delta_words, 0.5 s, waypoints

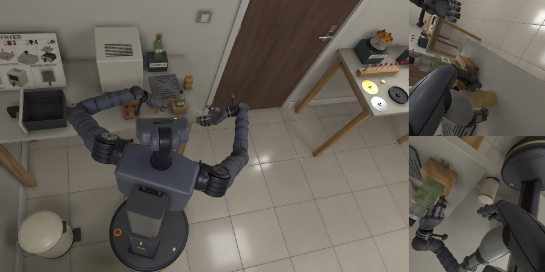R 245 1361 879, -95 -28 -12, -26 95 -15, 96, tips 15 -12 123, 21 106 124, 4 106 125, -13 107 122, -28 104 102. L -9 1459 945, 3 94 33, -100 0 7, 39, tips 15 -21 124, 24 -75 125, 7 -76 125, -10 -40 66, -21 -39 59. Base. Camera 2351, 16 87 47, 98 -18 0

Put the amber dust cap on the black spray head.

R right 0t500500500i500500500r500500500 L down 9 away 3 tipaway 0 open 3t499501501i500501501m500501501r500500500l500500501 B500500500
